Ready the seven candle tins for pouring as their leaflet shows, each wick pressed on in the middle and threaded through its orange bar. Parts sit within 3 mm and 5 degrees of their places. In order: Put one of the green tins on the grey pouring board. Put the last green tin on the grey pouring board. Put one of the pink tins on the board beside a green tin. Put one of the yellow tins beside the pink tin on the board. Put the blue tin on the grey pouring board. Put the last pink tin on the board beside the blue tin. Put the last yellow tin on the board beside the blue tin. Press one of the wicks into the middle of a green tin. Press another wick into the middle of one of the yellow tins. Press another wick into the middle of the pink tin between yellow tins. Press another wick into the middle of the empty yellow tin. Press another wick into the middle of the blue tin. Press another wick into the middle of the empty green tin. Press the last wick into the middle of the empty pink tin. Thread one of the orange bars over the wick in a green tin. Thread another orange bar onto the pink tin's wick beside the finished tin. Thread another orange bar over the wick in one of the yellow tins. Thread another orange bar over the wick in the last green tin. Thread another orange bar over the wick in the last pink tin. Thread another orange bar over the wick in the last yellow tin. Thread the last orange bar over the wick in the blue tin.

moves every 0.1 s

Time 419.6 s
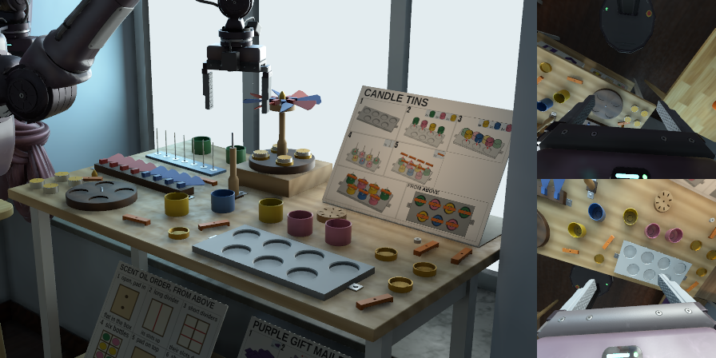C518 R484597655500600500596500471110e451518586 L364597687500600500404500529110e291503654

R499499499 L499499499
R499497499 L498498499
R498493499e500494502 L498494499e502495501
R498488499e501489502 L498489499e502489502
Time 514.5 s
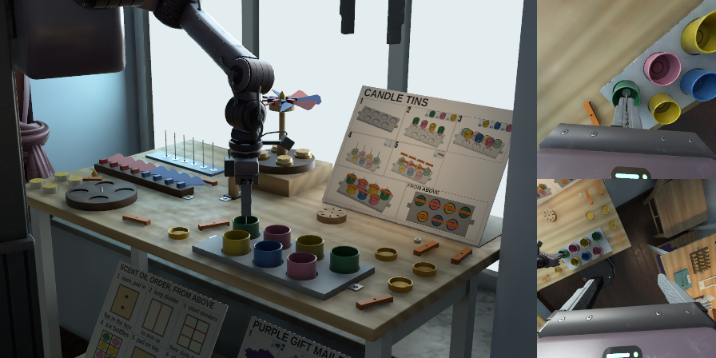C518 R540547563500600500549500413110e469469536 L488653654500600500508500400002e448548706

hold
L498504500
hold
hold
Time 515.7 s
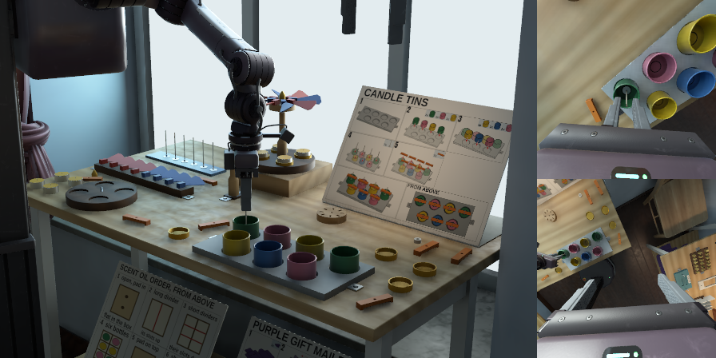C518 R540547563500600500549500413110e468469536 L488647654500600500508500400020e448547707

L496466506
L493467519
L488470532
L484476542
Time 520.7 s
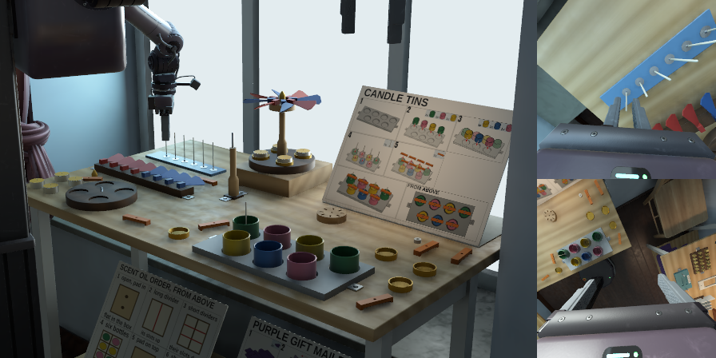C518 R540547564500600500549500413110e468469536 L426653805500600500508500400020e396541748

L499500498
L499499498501500500480
hold
hold
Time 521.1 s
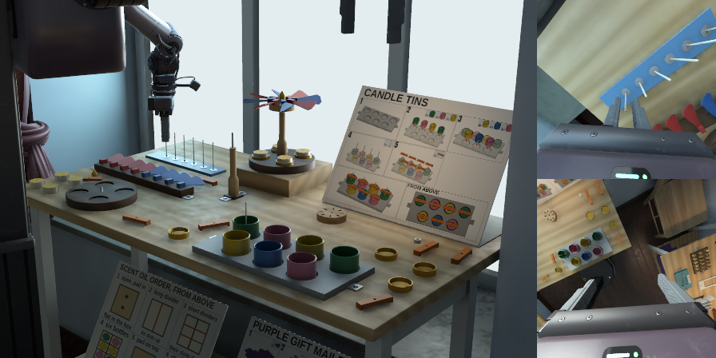C518 R540547564500600500549500413110e468469536 L426653804500600500508500400020e395541748

hold
hold
hold
hold
hold
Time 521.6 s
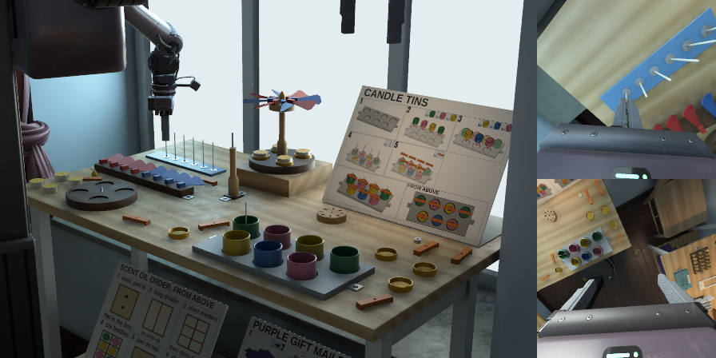C518 R540547564500600500549500413110e468469536 L426653805500600500508500400002e395541748

L499488499
L500476500
L502464501
L506457501
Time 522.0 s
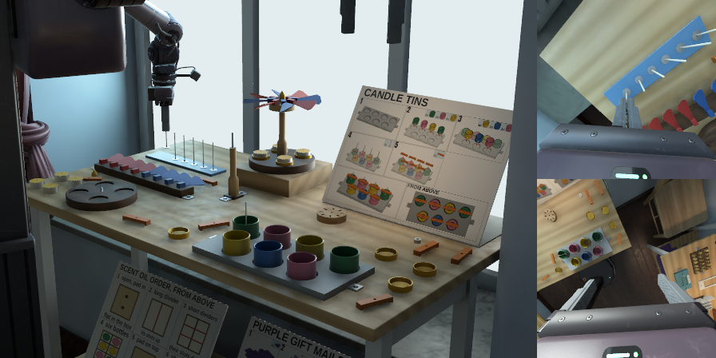C518 R540547564500600500549500413110e468469536 L426644805500600501508501400002e391535750

L513455500
L519460496499500500500
L525469485
L528479473
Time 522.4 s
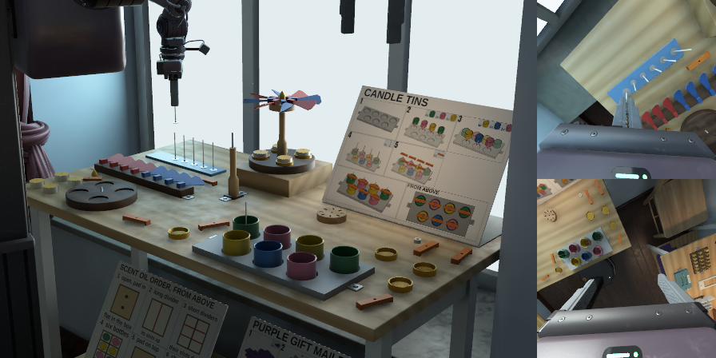C518 R540547564500600500549500413110e469469536 L435627803500600500508500400002e391526751

L525487462
L522492455
L519496452e495495500
L517498450e498495501
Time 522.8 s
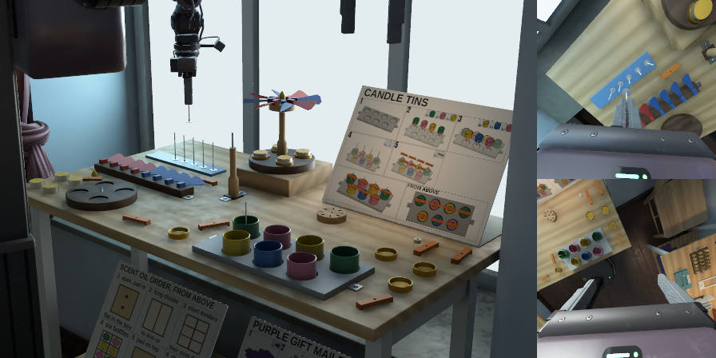C518 R540547564500600500549500413110e468469536 L445623785500600500508500400002e386523751

L515499450
L514499450
L514500450
L513500450
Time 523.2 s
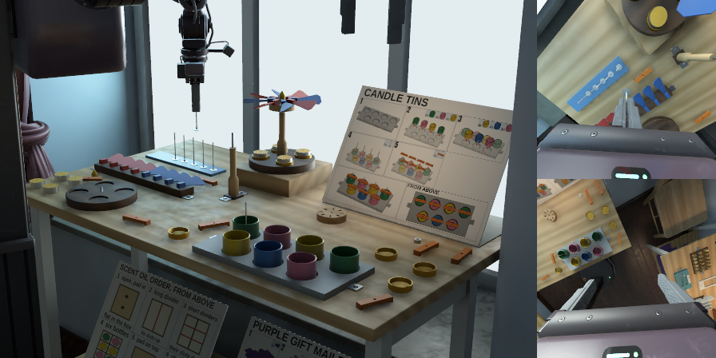C518 R540547564500600500549500413110e469469536 L453623763500600500508500400002e386523751

L512500449
L511501449
L511501449e519500498
L510501450e523500497
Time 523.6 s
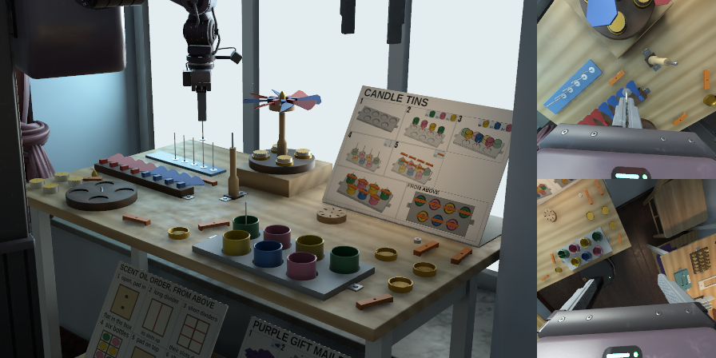C518 R540547564500600500549500413110e468469536 L458624740500600500508500400002e392524750

L510501450e527502497
L511501449
L510502449
L509502450
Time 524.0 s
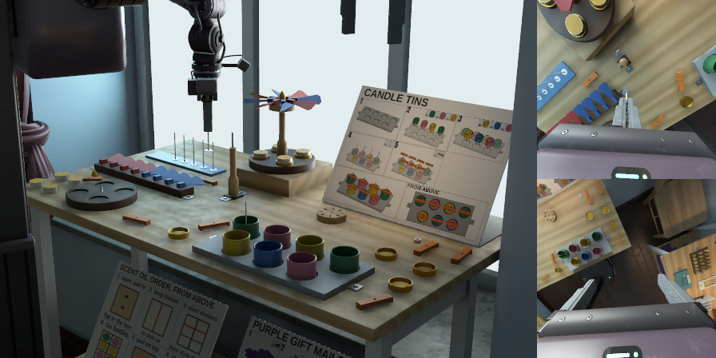C518 R540547563500600500549500413110e469469536 L464625718500600500508500400002e404525748

L509502450
L510502449
L510503450e538507481
L509503450e538507478
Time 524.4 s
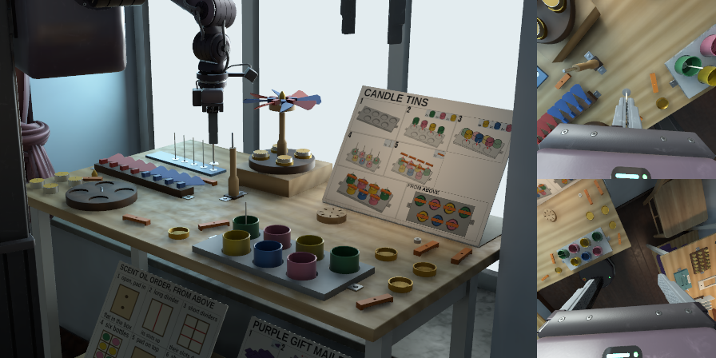C518 R540547563500600500549500413110e469468536 L469626695500600500508500400002e420528742

L509503450e537508475
L509504450e536509472
L509504450e535506469
L509504450e535499465
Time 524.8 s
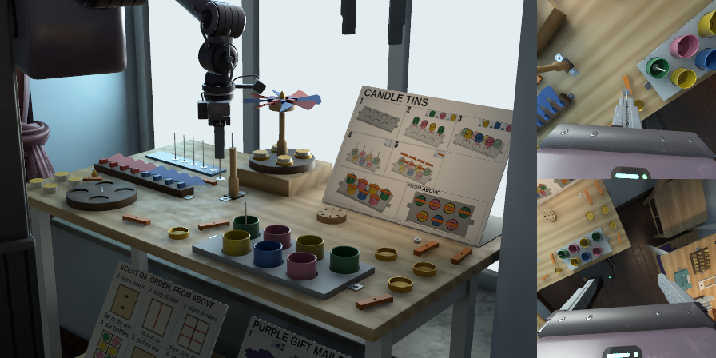C518 R540547563500600500549500413110e468469536 L474628672500600500508500400002e436532729

L509505451e533500461
L510506451e529506459
L510508451
L510510453
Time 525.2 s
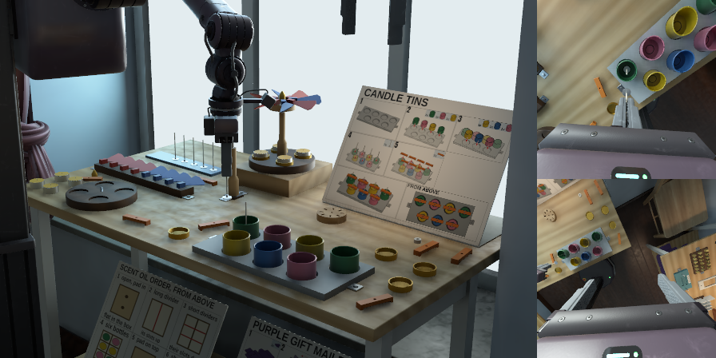C518 R540547563500600500549500413110e468469536 L478631653499600500508500400002e450534711

L510514457
L509518463
L506517475
L503514487
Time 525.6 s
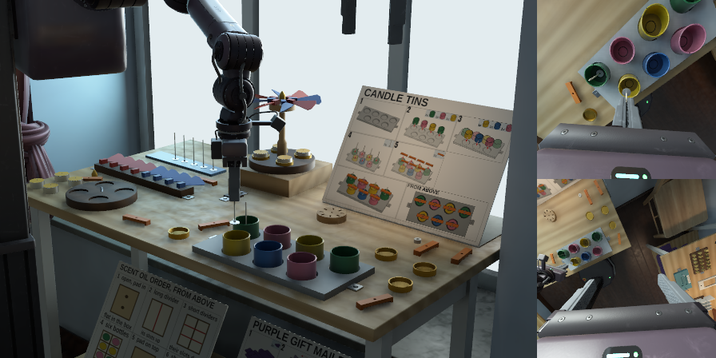C518 R540547563500600500549500413110e468469536 L483638634499600500508500400002e455540695

L500508495
hold
hold
hold
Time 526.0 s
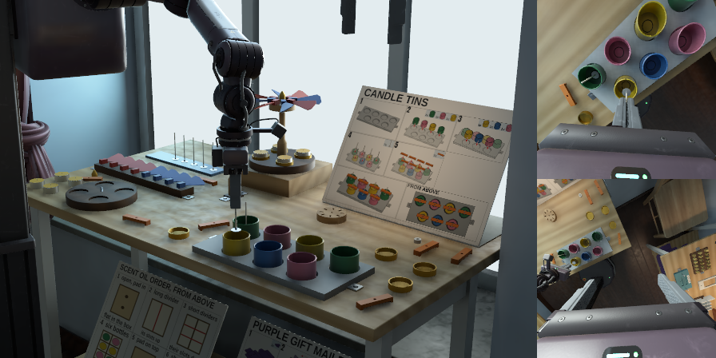C518 R540547564500600500549500413110e468469536 L484641632500600500508500400002e455541693

hold
hold
L499499502
hold
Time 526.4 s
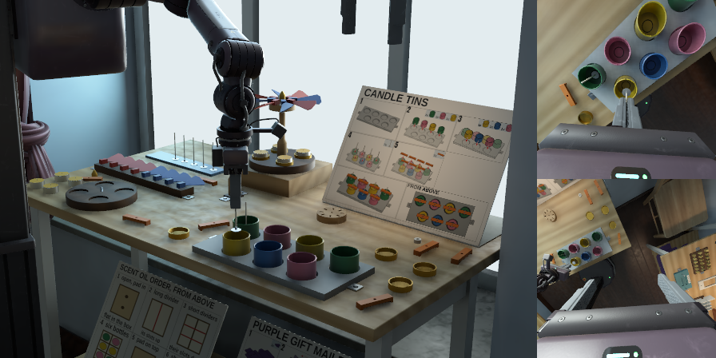C518 R540547563500600500549500413110e468469536 L484641632500600500508500400002e455541693

L498500502
hold
hold
hold
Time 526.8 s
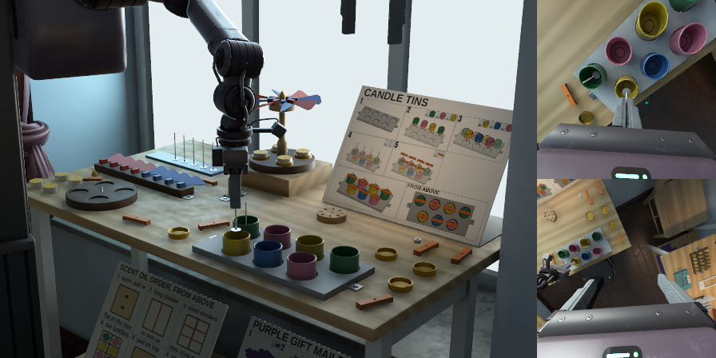C518 R540547563500600500549500413110e468469536 L484641633500600500508500400002e455541694

L499506500
L499514500
L499518500
L499519500
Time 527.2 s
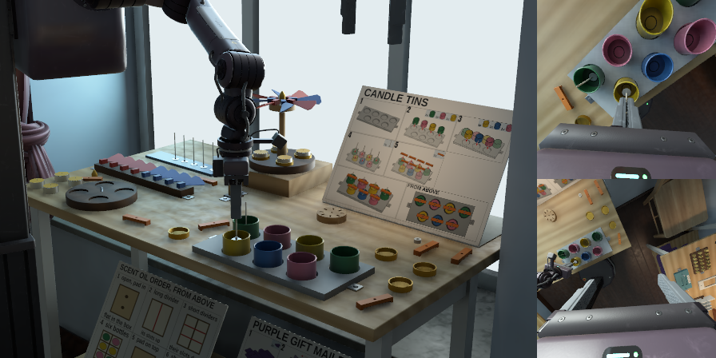C518 R540547563500600500549500413110e468469536 L484647633499600500508500400002e455544692

L498517501
L499513500
L499510500
L499507501
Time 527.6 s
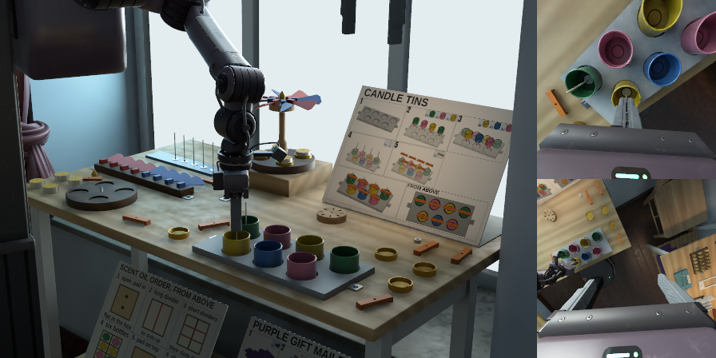C518 R540547563500600500549500413110e468469536 L484653633500600500508500400002e454548690

L498504501e498506498
L498504501500500500518e498506499
hold
hold
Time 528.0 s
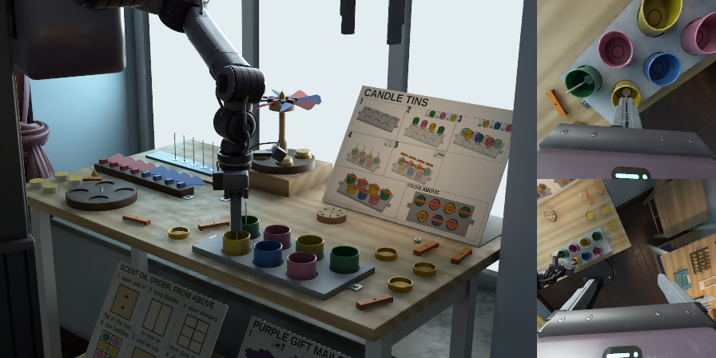C518 R540547563500600500549500413110e469469536 L484653633500600500508500400002e454549690

hold
hold
hold
hold
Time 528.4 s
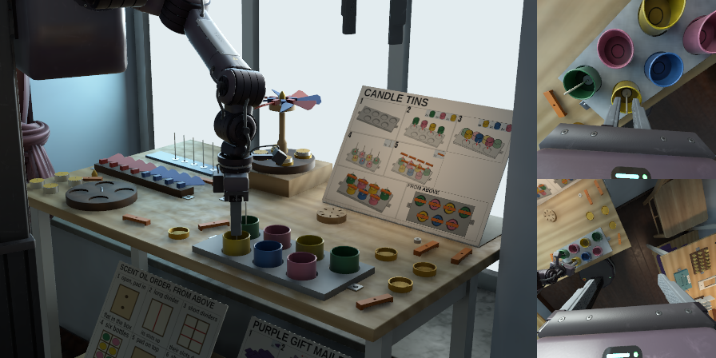C518 R540547563500600500549500413110e468469536 L484654633500600500508500400020e453549690

hold
hold
hold
L499488500
L499477500
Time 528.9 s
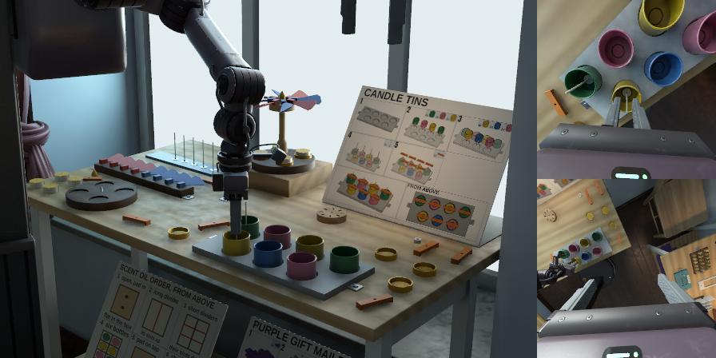C518 R540547563500600500549500413110e468469536 L484652633500600500508500400020e454548691

L498470502
L497467506
L495469519
L493473532
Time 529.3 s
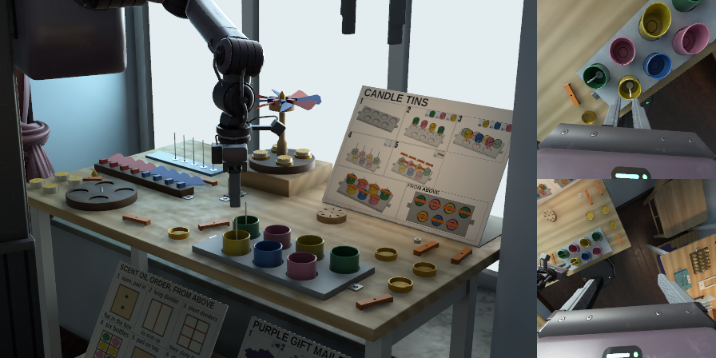C518 R540547563500600500549500413110e468469536 L483639637500600500508500400020e454541698

L491478543
L490483549
L489488551
L488492551
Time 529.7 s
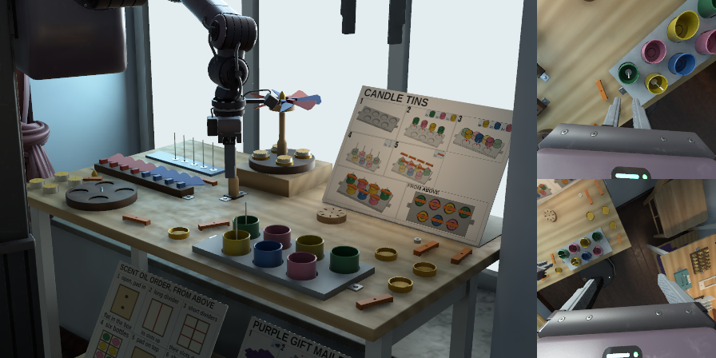C518 R540547564500600500549500413110e468469536 L479631657500600500508500400020e446535717

L488494551
L488495551
L487496552
L487498552e467490529
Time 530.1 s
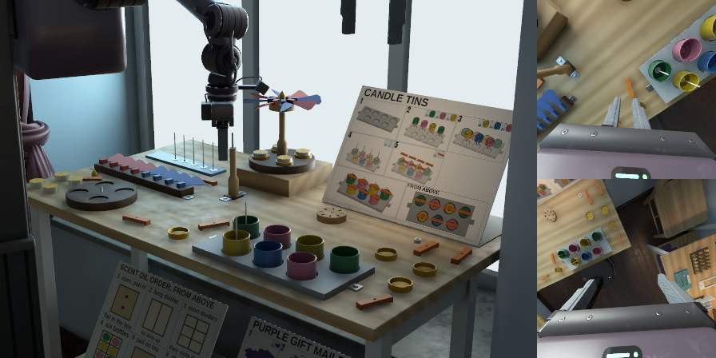C518 R540547563500600500549500413110e468469536 L474629680500600500508500400020e432531733

L487499552e467490525
L486499552e467490522
L486500552
L487500551
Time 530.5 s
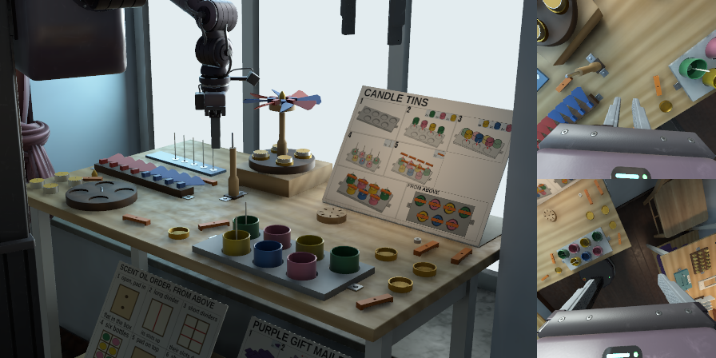C518 R540547563500600500549500413110e468469536 L468628703500600500507500400020e416526744

L486501552
L485501552
L485501551
L485502551
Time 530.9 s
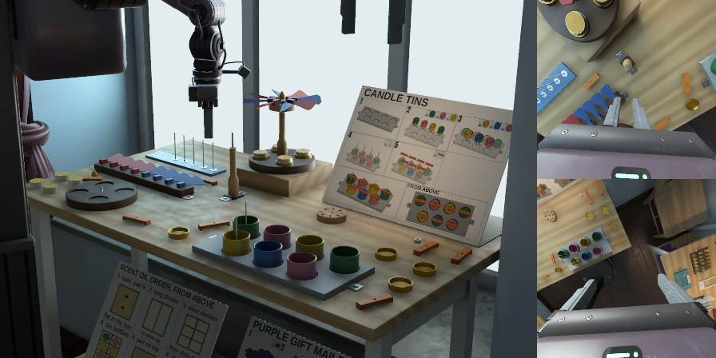C518 R540547563500600500549500413110e468469536 L462629726500600500507500400020e401525749

L485503551e480496505
L484503551
L485502550
L483502550
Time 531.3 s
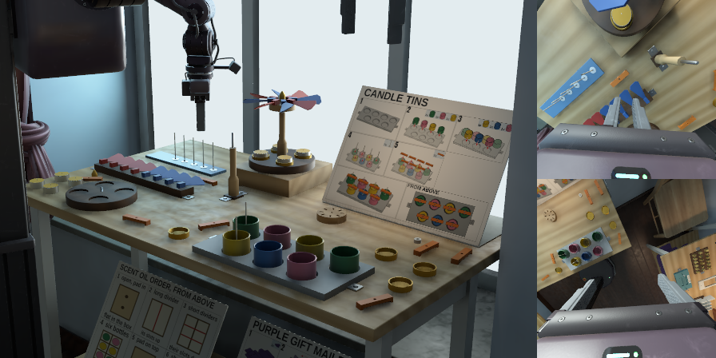C518 R540547564500600500549500413110e469469536 L456631749500600500508500400020e391524751

L483502550
L482503550
L481504549
L480505548
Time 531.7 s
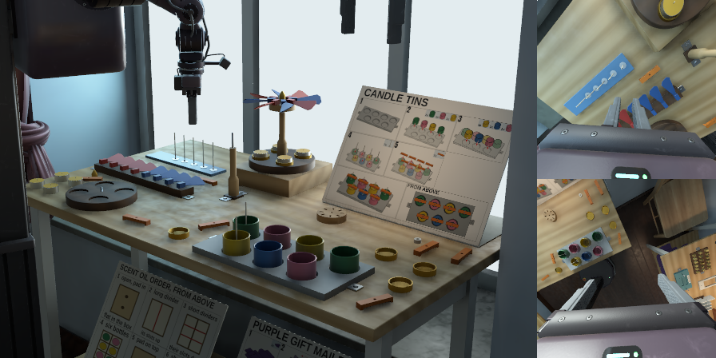C518 R540547564500600500549500413110e468469536 L448632772500600500508500400020e387525751

L479507547
L479509546
L478514541
L477518533
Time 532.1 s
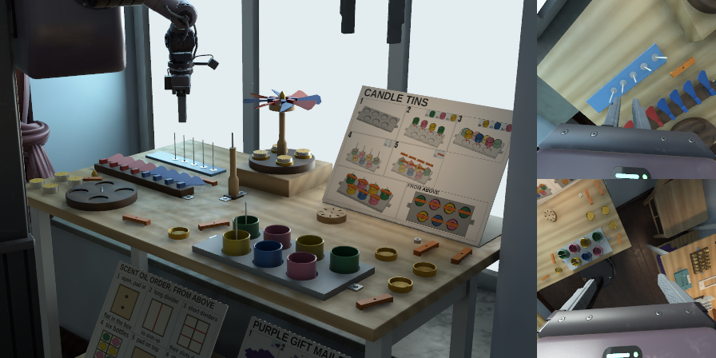C518 R540547564500600500549500413110e468469536 L438637792500600500508500400020e390528751

L481517522
L488513512
L494507504
hold
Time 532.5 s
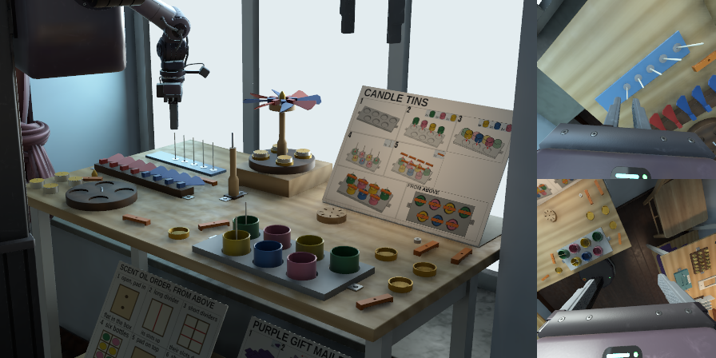C518 R540547564500600500549500413110e468469536 L433643799500600500508500400020e392532750

hold
hold
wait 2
L500499498
hold
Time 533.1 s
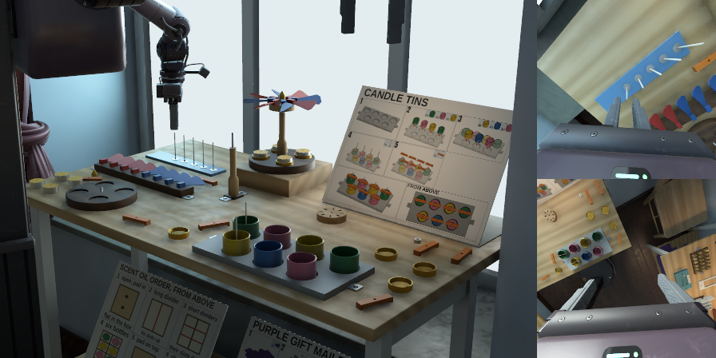C518 R540547564500600500549500413110e468469536 L433643799500600500508500400020e392532750

L499499498
hold
hold
L499506499
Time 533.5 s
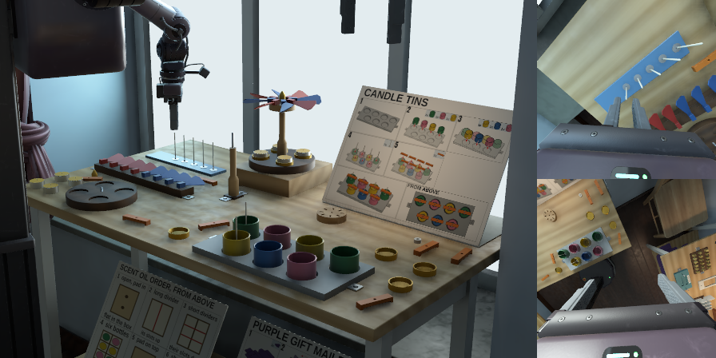C518 R540547564500600500549500413110e468469536 L433643798500600500508500400020e392532750

L499513499
L499517498
L499518499
L499514499
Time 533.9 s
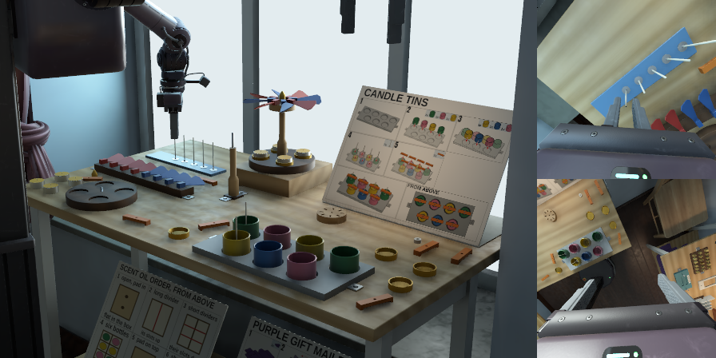C518 R540547564500600500549500413110e469469536 L433651798500600500508500400020e395537749

L499509499
hold
hold
L499499499500500499480
